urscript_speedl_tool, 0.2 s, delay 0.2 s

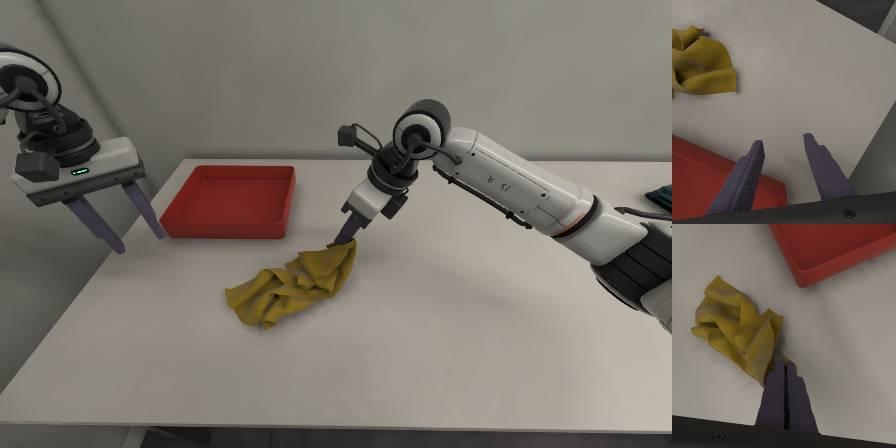R 15 393 351, -37 92 11, 53 11 84, 2. L -350 349 315, 0 100 0, -83 0 -55, 52. Base. Head 0 45. Camera 1305, 0 71 71, 100 0 0

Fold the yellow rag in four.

speedl(in_tool([-0.005, 0.006, -0.004, 0.04, -0.03, 0.69]), a=5) # right
rq_move(245) # right
speedl(in_tool([0.045, -0.070, 0.010, -0.01, 0.00, -0.47]), a=5) # left
rq_move(158) # left
set_base([0.000, 0.000, 0.00])
set_head([0.00, 0.00])
